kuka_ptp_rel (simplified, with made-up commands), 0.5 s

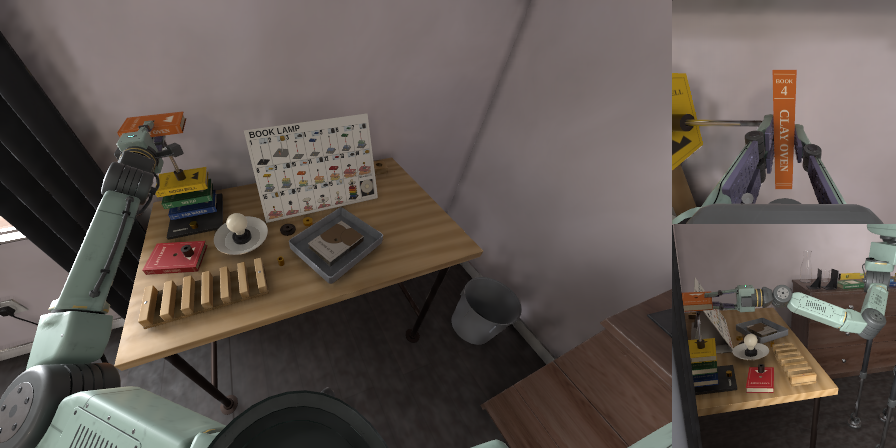R joints -60 73 68 84 -30 -25 -127, 1014 207 320, 100 -3 -1, 1 0 100, 21. Torso joints 609. Base. Head -20 44. Camera 234 -27 622, 68 -24 -70, -33 -94 0

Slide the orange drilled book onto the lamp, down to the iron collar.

PTP_REL {A1 0.40, A2 -1.91, A3 -0.64, A4 0.29, A5 1.94, A6 0.29, A7 0.11}
GRIP(10.9)
